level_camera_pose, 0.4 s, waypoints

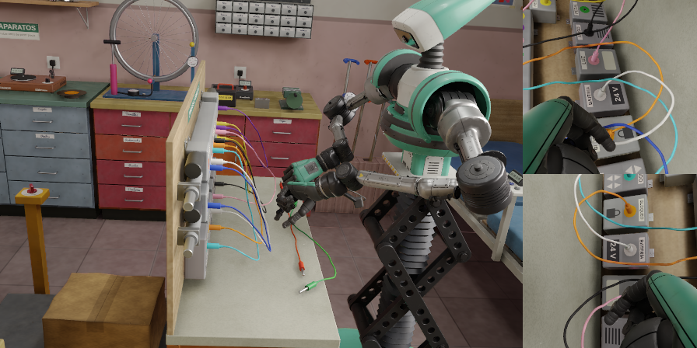R 125 653 1540, -55 74 39, -66 -10 -75, 16, tips 15 25 124, 15 69 125, 6 44 74, -10 40 66, -22 39 60. L 94 608 1232, -62 72 -30, 44 1 -90, 16, tips 15 -25 124, 15 -68 126, 7 -44 74, -10 -40 66, -21 -39 60. Base. Camera 1590, 2 36 93, 100 -6 0
R531663635445574539434490425016t500500500i500500500m500500500r500500500l500500500 L523652558438572470544501410016t500500500i500500500m500500500r500500500l500500500 B500500500

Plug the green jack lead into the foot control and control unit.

R534671665470574560408494461016t500499500r500500499l500501499 L530670550446572456562498421016m500500499l500499499
